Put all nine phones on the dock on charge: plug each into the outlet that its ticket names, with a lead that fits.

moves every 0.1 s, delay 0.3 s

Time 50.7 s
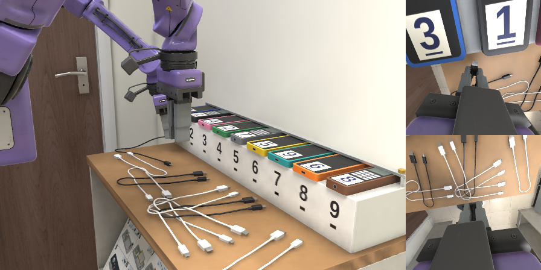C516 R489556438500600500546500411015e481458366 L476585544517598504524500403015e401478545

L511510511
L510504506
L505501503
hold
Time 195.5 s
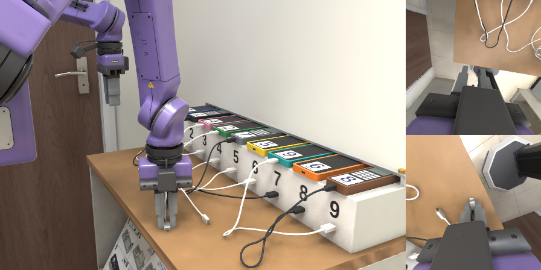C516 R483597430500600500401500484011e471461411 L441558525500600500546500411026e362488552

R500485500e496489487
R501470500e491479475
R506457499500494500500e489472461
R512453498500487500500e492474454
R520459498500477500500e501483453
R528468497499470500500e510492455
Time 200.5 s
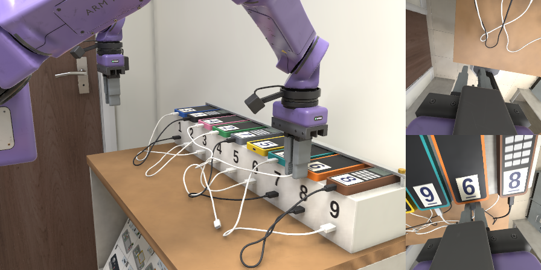C516 R543572429501600501546500411011e498479368 L441558525500600500546500411026e362488552

hold
hold
hold
hold
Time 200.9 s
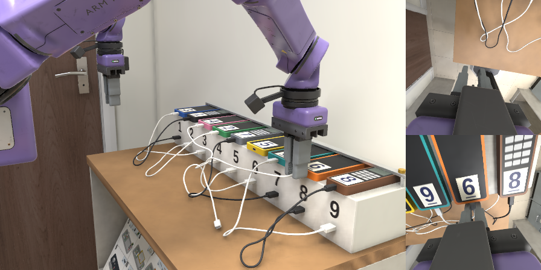C516 R543572429501600501546500411011e498479368 L441558525500600500546500411026e362488552

hold
hold
hold
hold
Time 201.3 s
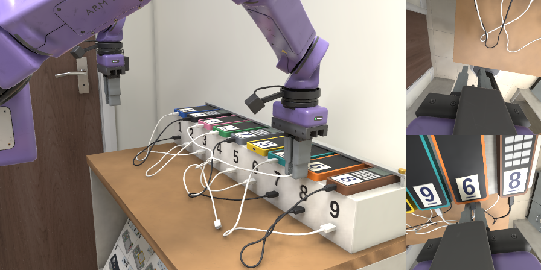C516 R543572429501600501546500411011e498479368 L441558525500600500546500411026e362488552

hold
hold
hold
hold
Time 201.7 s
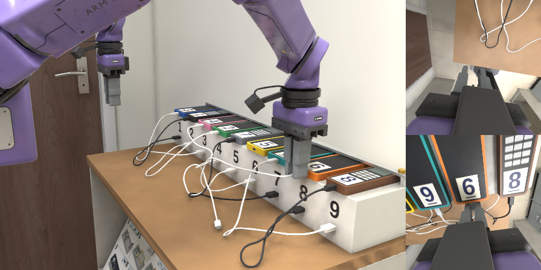C516 R543572429501600501546500411011e498479368 L441558525500600500546500411026e362488552

R499499499
hold
hold
hold
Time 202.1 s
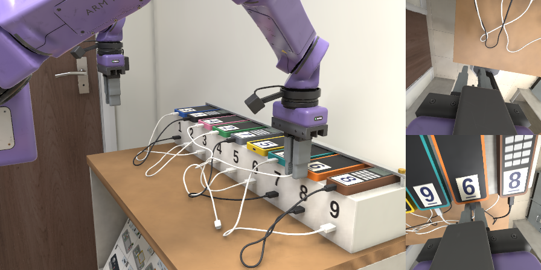C516 R543572429501600501546500411011e498479368 L441558525500600500546500411026e362488552

hold
R499499499500500500514
R499499499500500500512
hold
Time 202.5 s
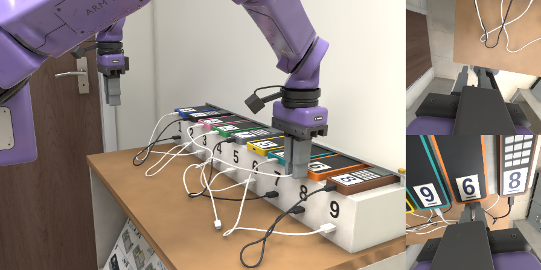C516 R543572429501600501546500411011e498479368 L441558525500600500546500411026e362488552

R500500500
R498494500500502500500
R494483499500505500500
R487478499500512500500
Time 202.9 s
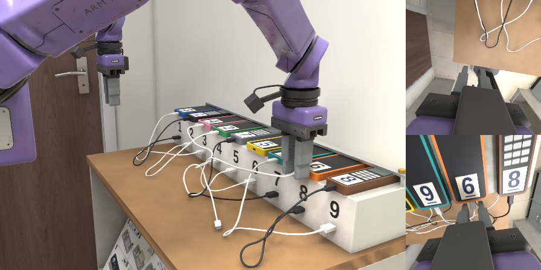C516 R543571429501600501546500411023e497479368 L441557525500600500546500411026e362488552

R480482499500521500500
R474490500500529501500
R470496501500534501500e486479504
R468499501499537501500e485478506
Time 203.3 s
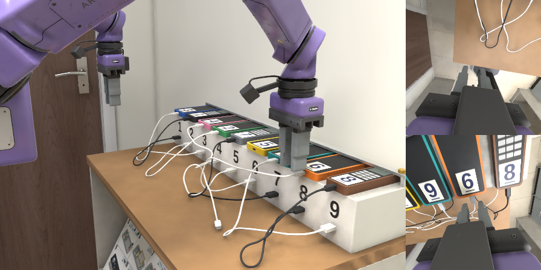C516 R540566428502600501535500406023e494474367 L441558525500600500546500411026e362488552

R467500501499538501500e483478508
R467500501500538501500
R467500501500538500500
R467500501500538500500
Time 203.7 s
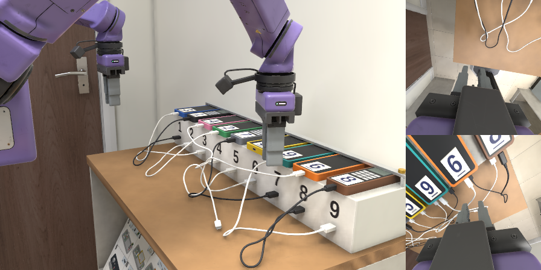C516 R529565429501600500494500400023e489466369 L441558525500600500546500411026e362488552

R468500501500538500500e478478515
R469501501500538501500
R471503501500538501500
R474506501500538501500
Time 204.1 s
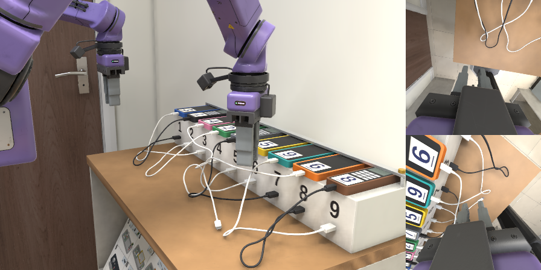C516 R518565429501600500451500413023e482458374 L441558525500600500546500411026e362488552

R478511501500538500500
R484517501500538500500e489495524
R491523500500538500500e496501526
R495526500501535500500
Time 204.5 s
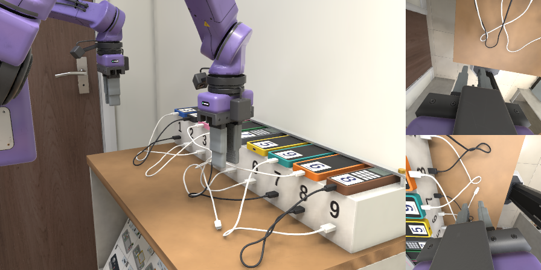C516 R509567429500600499418500443023e474453381 L441557525500600500546500411026e362488552

R499525500501532500500
R499520499501524500500
R500511500500514500500
hold
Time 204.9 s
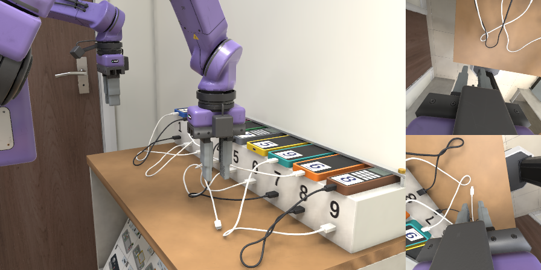C516 R506575430500600500402500482023e473454390 L441557525500600500546500411026e362488552

hold
hold
R501511500
R501522501
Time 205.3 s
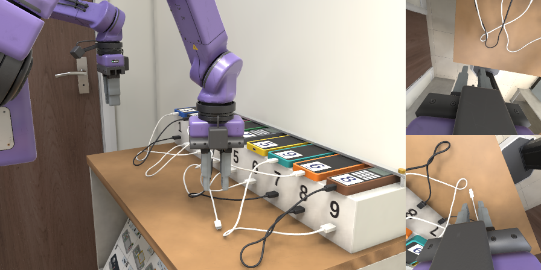C516 R506578430500600500400500494023e474455393 L441558525500600500546500411026e362488552

R502532502
R503535502
R503534502
R502530501
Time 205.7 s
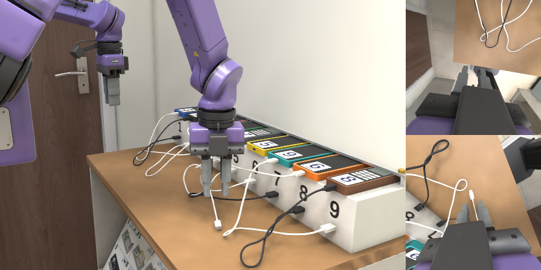C516 R507584430500600500400500494023e477458396 L441557525500600500546500411026e362488552

R500524500501501500500
R500518500
R500511500
hold
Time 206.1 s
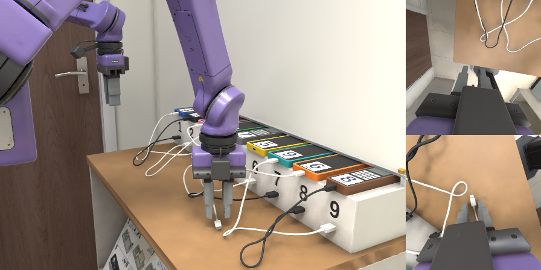C516 R507594430500600500400500494023e481465402 L441558525500600500546500411026e362488552

R500502500
R499500500500500500477
hold
R500500500
